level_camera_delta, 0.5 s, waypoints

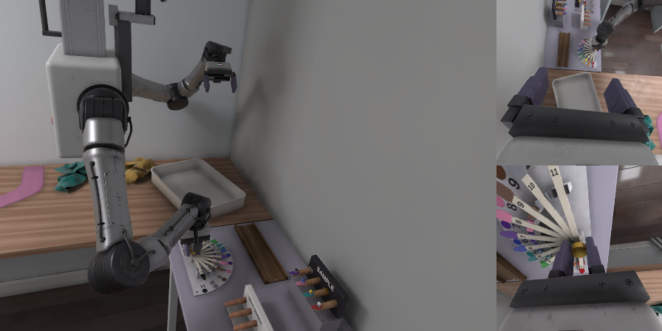R -79 756 844, 0 100 0, -92 0 -39, 23. L -61 308 1252, 26 60 -76, -95 4 -30, 94. Base. Camera 1614, 6 45 89, 99 -14 0

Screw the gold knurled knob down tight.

R502500499500577500477 L501500500 B500500500
